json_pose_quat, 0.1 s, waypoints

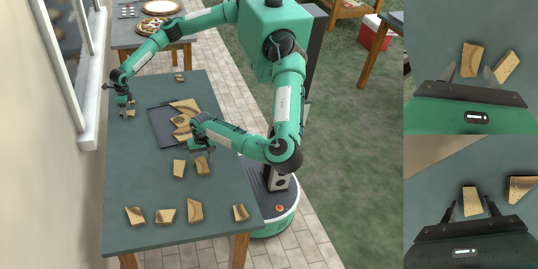R 730 -133 25, 0 0 -100, -21 -98 0, 63. L 412 306 49, 0 0 -100, 100 3 0, 66. Base. Camera 577 1217 1039, -13 -73 -67, -98 19 -1
{"right": {"position": [0.730, -0.133, 0.025], "rotation": [0.002, 0.994, -0.106, 0.001], "gripper": 0.063}, "left": {"position": [0.412, 0.306, 0.049], "rotation": [0.001, 0.698, 0.716, -0.001], "gripper": 0.066}, "base": [0.000, 0.000, 0.000]}

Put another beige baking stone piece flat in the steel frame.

{"right": {"position": [0.729, -0.134, 0.025]}, "left": {"position": [0.412, 0.306, 0.044], "rotation": [0.001, 0.701, 0.714, -0.001]}, "base": [0.000, 0.001, 0.000]}
